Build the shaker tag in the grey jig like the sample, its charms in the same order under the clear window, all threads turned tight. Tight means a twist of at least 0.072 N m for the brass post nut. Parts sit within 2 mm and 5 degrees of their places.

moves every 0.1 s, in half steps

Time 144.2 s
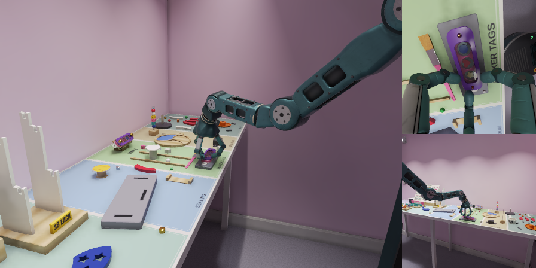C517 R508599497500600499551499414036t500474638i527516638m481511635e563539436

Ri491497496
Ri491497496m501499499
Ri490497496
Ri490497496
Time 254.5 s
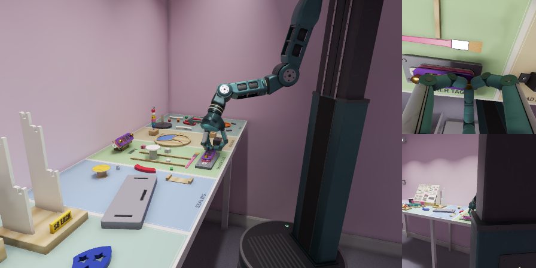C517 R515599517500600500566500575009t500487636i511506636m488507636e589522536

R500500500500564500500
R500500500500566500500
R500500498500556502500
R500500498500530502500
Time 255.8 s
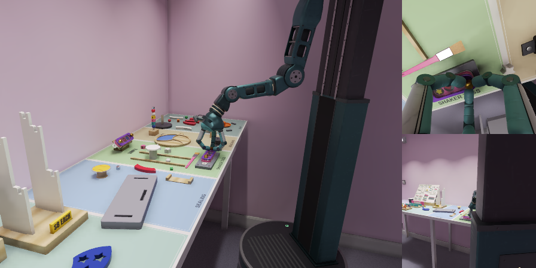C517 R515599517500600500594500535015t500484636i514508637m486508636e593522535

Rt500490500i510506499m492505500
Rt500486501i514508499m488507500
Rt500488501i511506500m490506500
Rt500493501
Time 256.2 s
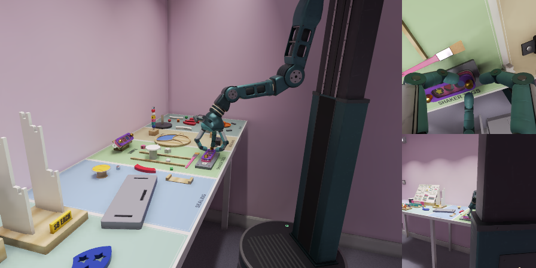C517 R515599517500600500594500535043t500470637i526515636m475514636e593522535

hold
Rt500499501
Rt500499500
R500498502t500500499
R500488502
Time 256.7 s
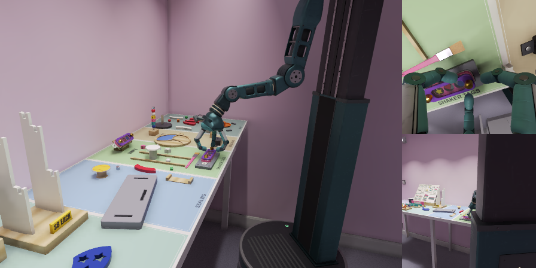C517 R515599517500600500594500535046t500468637i527516636m473515636e593522535

R500476500
R502458500
R500440500
R500430500
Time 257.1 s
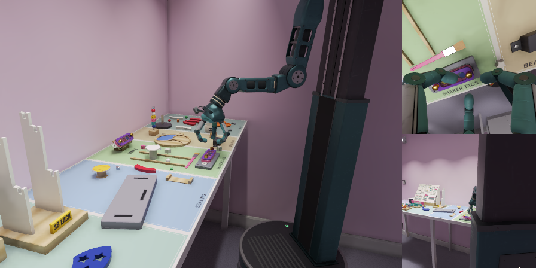C517 R515588517500600500594501535046t500469636i527516636m473515636e596523536

R500428500
R500432500502500498500
R500440500
R500456500
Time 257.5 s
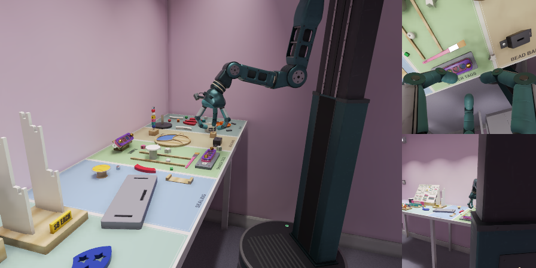C517 R515575517500600500594500535046t500469636i527516636m473515636e596523536

R500472500
R498486500
R498494500
hold
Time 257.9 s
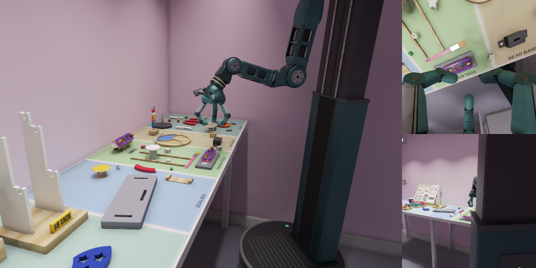C517 R515572517500600501594500535046t500469636i527516636m473515636e595523536

hold
hold
hold
hold
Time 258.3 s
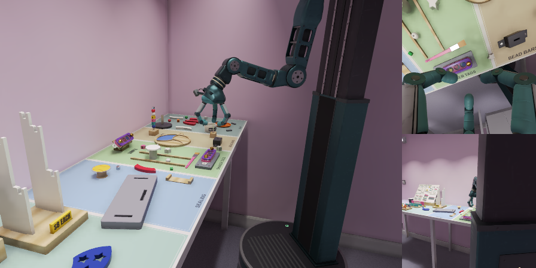C517 R515572517500600501594499535046t500469636i527516636m473515636e595523536

hold
hold
hold
hold
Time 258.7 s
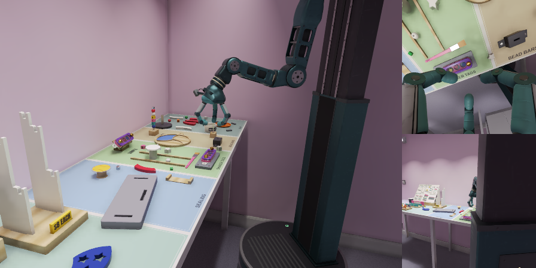C517 R515572517500600501594499535046t500469636i527516636m473515636e595523536

done
